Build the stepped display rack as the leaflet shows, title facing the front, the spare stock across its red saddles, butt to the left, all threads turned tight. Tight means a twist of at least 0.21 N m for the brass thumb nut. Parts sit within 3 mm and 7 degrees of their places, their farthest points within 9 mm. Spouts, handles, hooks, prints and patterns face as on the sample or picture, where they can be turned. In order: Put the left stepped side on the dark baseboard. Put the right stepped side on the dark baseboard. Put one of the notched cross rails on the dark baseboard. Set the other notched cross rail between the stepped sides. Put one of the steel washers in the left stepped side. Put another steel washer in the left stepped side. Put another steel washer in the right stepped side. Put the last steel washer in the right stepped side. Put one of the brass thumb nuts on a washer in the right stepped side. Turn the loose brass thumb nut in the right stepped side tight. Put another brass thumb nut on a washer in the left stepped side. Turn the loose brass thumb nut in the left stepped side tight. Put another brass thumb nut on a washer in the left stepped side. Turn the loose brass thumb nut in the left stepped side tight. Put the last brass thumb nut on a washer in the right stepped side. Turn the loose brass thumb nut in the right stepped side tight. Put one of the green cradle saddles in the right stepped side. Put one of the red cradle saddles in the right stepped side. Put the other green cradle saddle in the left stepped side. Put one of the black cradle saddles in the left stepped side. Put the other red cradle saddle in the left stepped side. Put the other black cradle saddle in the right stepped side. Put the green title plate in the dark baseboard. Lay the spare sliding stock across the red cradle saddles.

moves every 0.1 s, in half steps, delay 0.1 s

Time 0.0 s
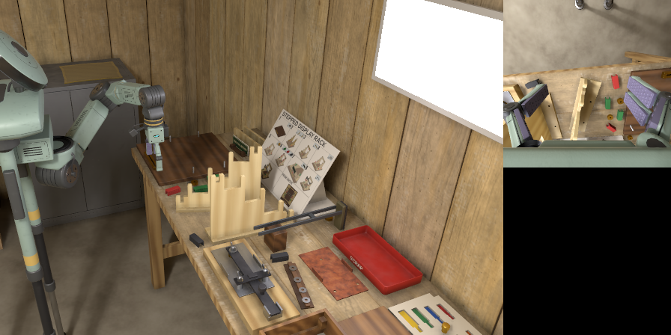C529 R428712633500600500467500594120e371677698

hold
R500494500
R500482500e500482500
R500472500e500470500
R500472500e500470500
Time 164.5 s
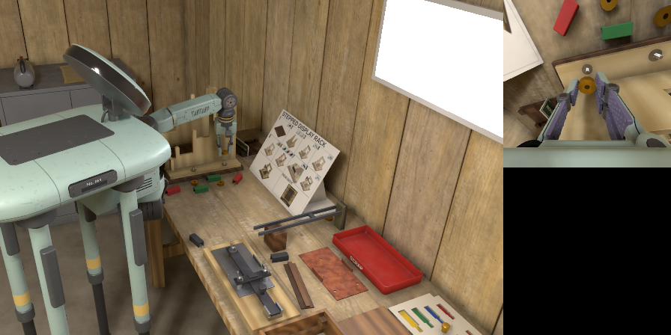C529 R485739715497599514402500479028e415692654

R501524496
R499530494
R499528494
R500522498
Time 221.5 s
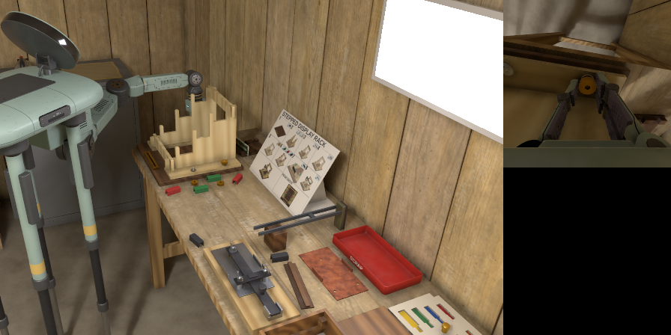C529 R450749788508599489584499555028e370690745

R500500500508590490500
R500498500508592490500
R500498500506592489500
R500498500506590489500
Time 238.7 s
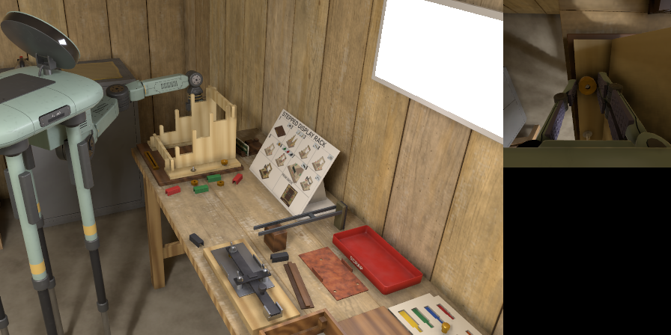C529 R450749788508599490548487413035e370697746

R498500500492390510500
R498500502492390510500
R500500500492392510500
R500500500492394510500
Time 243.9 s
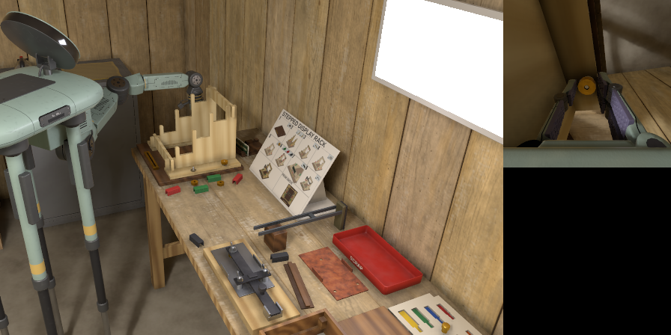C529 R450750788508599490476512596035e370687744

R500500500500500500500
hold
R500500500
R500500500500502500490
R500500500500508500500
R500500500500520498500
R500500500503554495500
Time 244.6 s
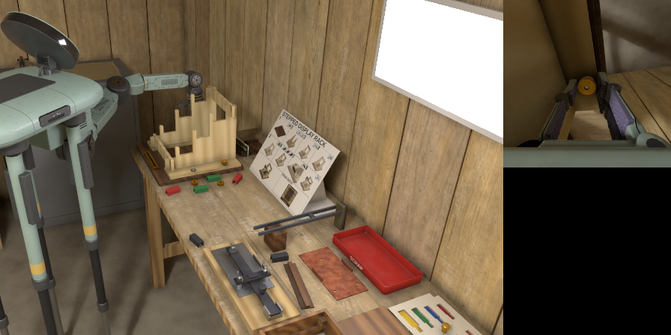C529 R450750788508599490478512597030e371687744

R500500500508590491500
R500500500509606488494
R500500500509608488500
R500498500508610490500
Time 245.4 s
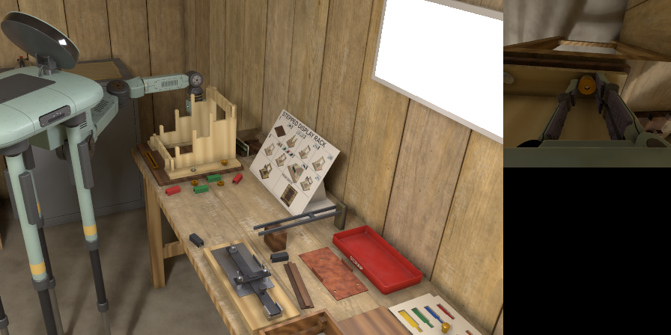C529 R450750788507599490592497539028e370692745

R500500500509610488500
R500500500507608487500
R500500500507608487500
R500500500507610487500
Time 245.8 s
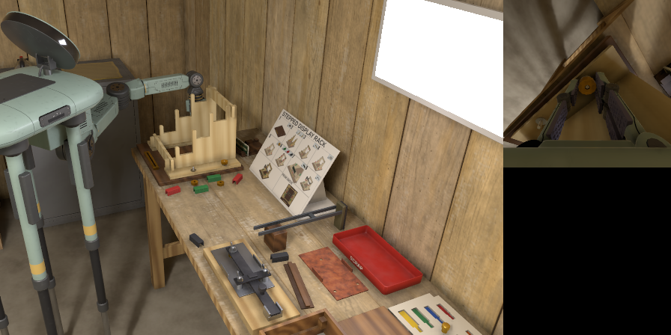C529 R450750788507599490591490460028e370695745

R498500500507604487500
R498500500506590489500
R500500500506570491510
R500500500503532497507
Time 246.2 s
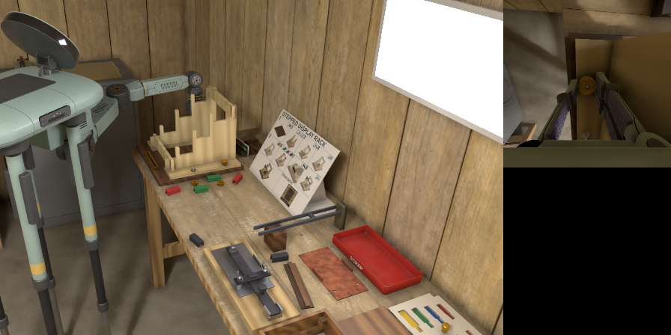C529 R450750788508599490538488408028e369697746

R500500500500492502500
R500500500495446505500
R500500500492412509500
R500500500492394510500
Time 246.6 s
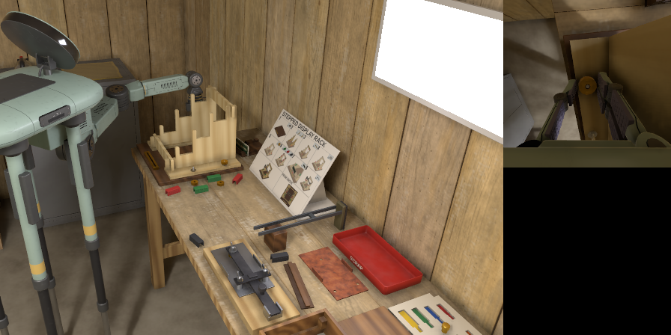C529 R450750788508599490540488409035e369697746

R500500498491390512500
R500500500491390512500
R500500500492390510500
R500500500492390510500
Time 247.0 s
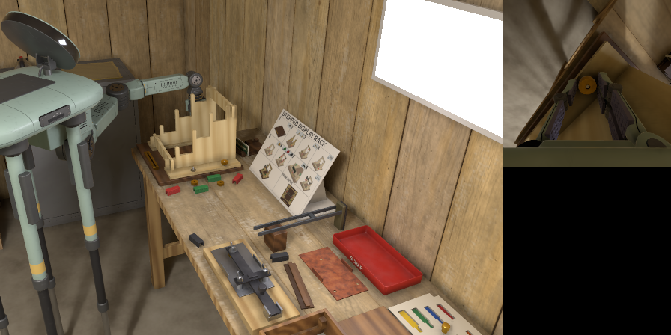C529 R450750788508599490593489466035e370695746

R500500500491390512500
R500500500491390512500
R500500500492390510500
R500498500492390510500
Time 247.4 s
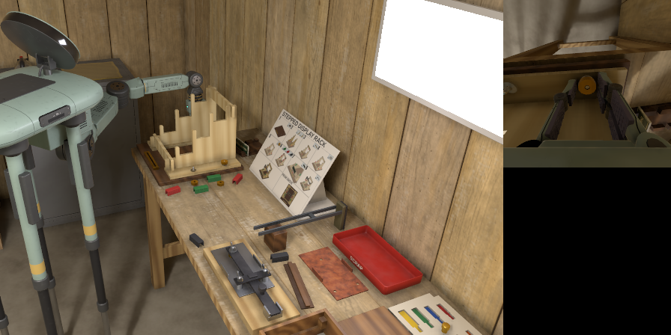C529 R450750788507599490589498545035e370693745

R500500500492390510500
R500500500491390512500
R498500500492396510500
R500500500492410509500
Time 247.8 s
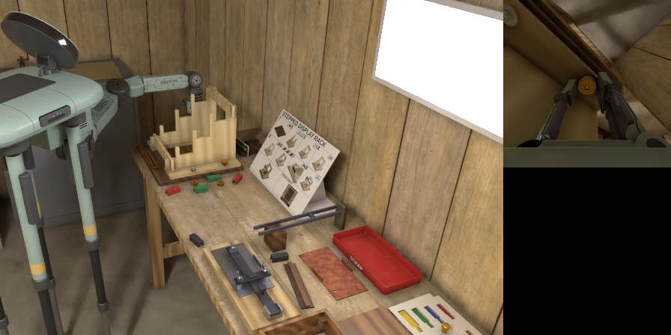C529 R450750788508599490528508596035e370690744

R500500500494432507489
hold
R500498500500506500500
R500500500503554495500
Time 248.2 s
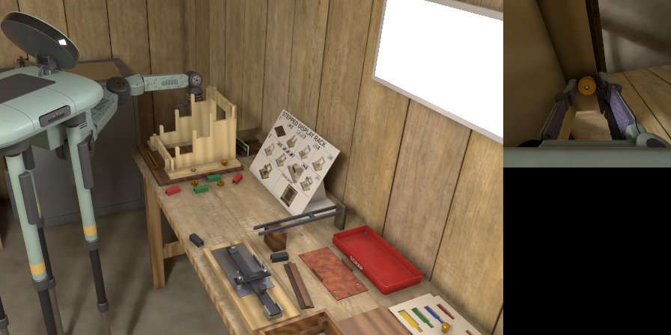C529 R450750788508599490478512597031e370688744

R500500500508590491500
R500500500509606488500
R500498500509608488495
R500498500508608490500
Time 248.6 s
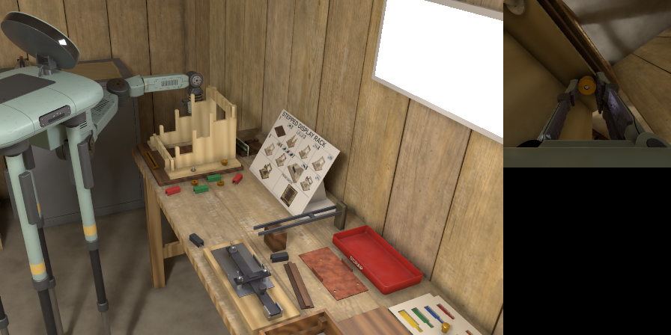C529 R450750788508599490535507593028e370690745

R500500500508610490500
R500500500509608488500
R500500500509610488500
R500500500509608488500
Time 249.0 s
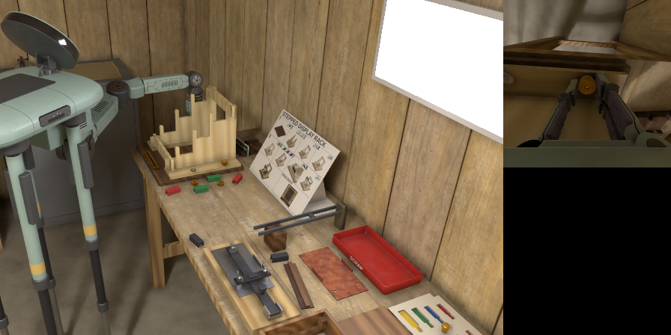C529 R450750788507599490592497539028e370693745

R500500500509608488500
R500500500507608487500
R500500500507610487500
R500500500507610487500
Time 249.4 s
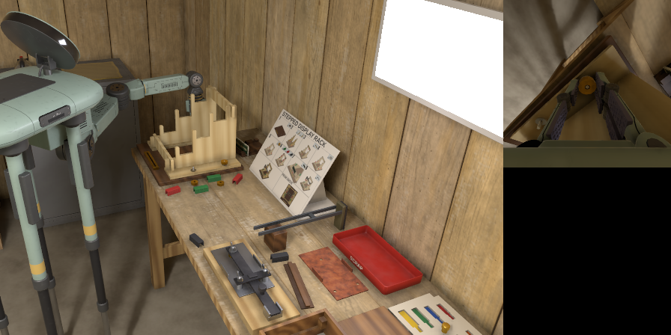C529 R450750788507599490591490460028e370695746

R500500500507606487500
R500500500506590489500
R500500500506568491500
R500500500503538495500
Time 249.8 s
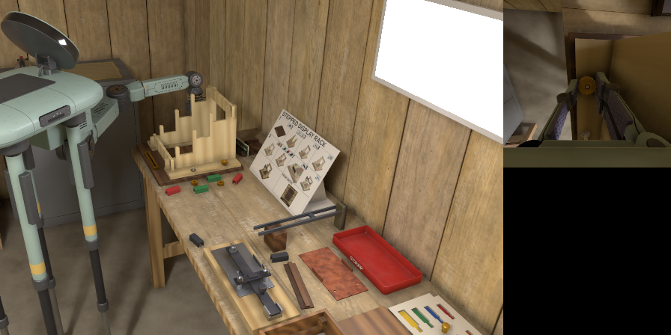C529 R450750788507599490537488408028e370697746

R500500500500514498500
hold
hold
R500500500500492502510
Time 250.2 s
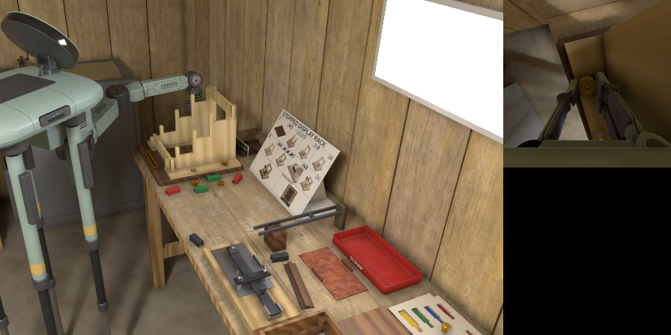C529 R450750788508599490520488403028e369698746

R500500500500478502507
R500500500495446505500
R498500500492414509500
R500500500492398510500
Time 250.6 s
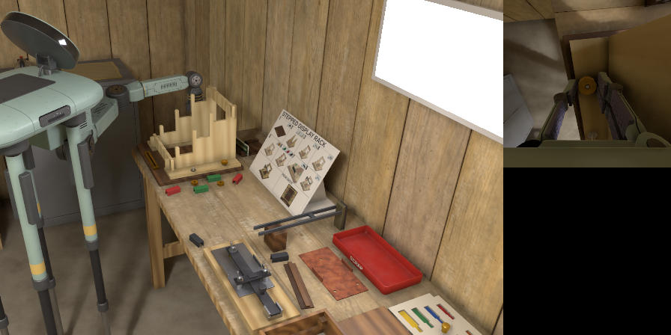C529 R450750788508599490539488409035e369697746

R500500500492396510500
R500500500492394510500
R500500500491394512500
R500500500491396512500
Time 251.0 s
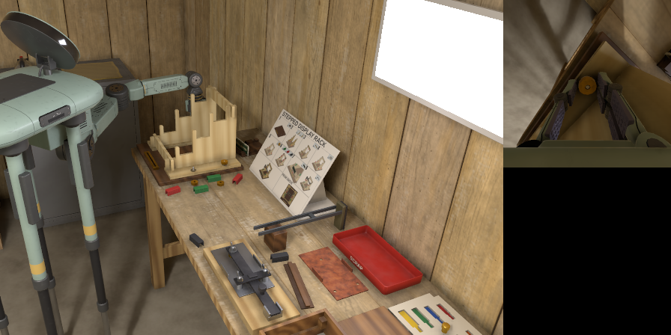C529 R450750788508599490592489463035e369695746

R500498500492396510500
R500500500494396511500
R500500500494396511500
R500500498492396510500
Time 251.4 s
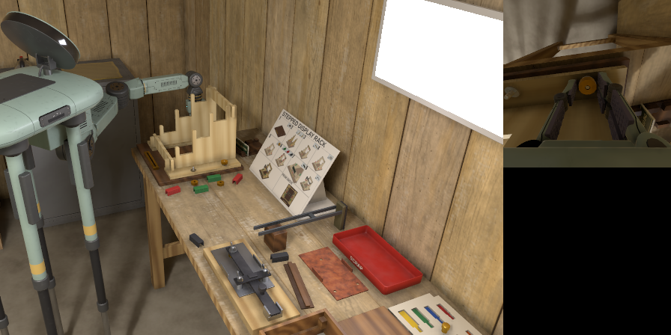C529 R450750788508599490592497539035e370693745

R500500500492400510500
R500500500492414509500
R500500500494434507490e501484494
R500500502497472503500
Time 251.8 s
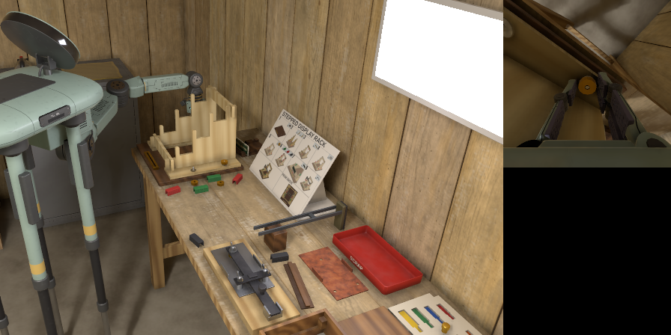C529 R450750788508599490542506590035e370691745

R500498500500508498500
R500500500506552493500
R500500500508586491490
R500500500508600490500
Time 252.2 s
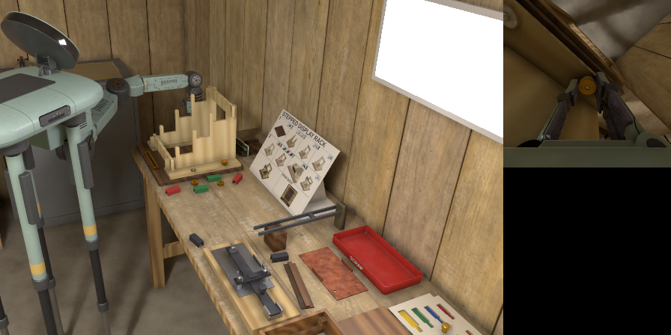C529 R450750788508599490546505589028e370690745

R502500500508606490500
R502500500508606490500
R502498498509606488500
R500498498507604485500
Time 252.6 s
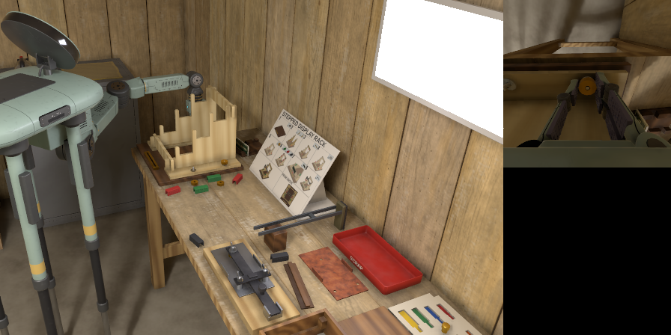C529 R450750788506599490595497532028e371693745

R500498498507606485500
R500500498507606487500
R500498498507606487500
R498498498507608487500
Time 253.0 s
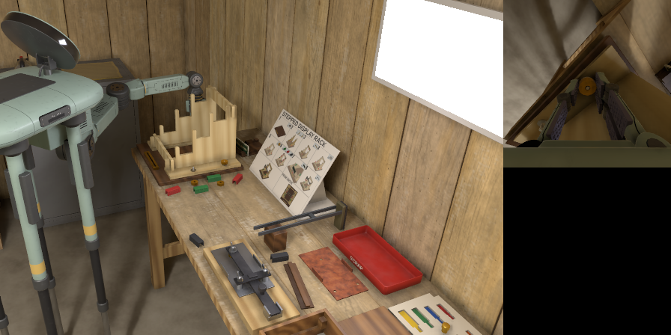C529 R450750789507599490590489457028e370695746

R497498497506604489500
R497498497506592491500
R498498500504568491500
R500498498501538494500
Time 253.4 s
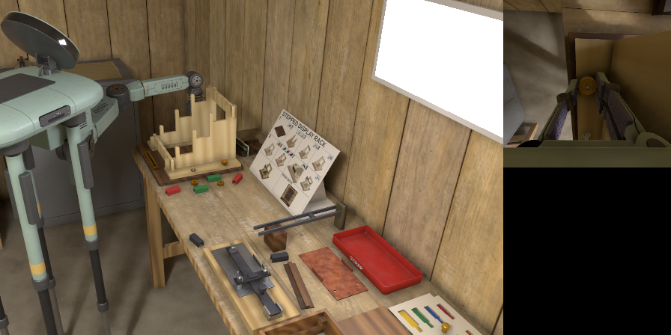C529 R450750788507599491537489408028e370697746

hold
hold
R498498498498502500510
R498498500498500500508
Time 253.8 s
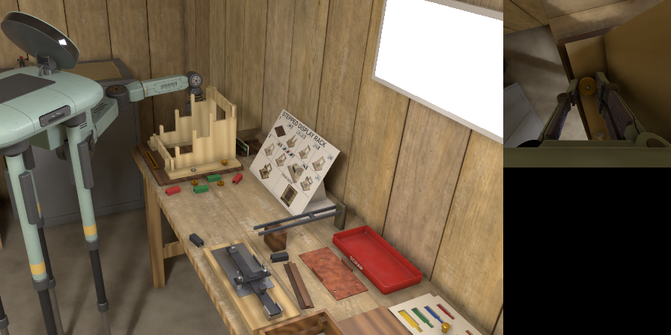C529 R450750788508599491521489403028e369697746

hold
hold
hold
hold
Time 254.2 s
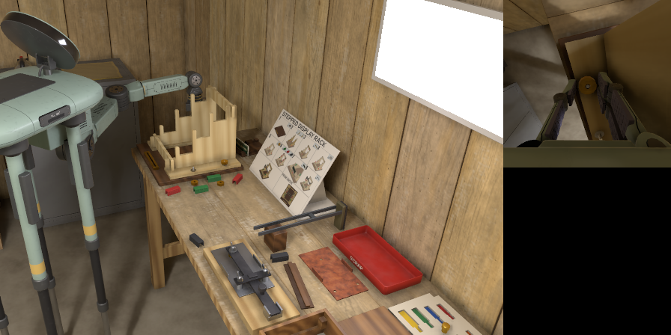C529 R450750788508599490521488403036e369697746

hold
R500486500
R498470502500500500510
R495464503
R493466505500498502500
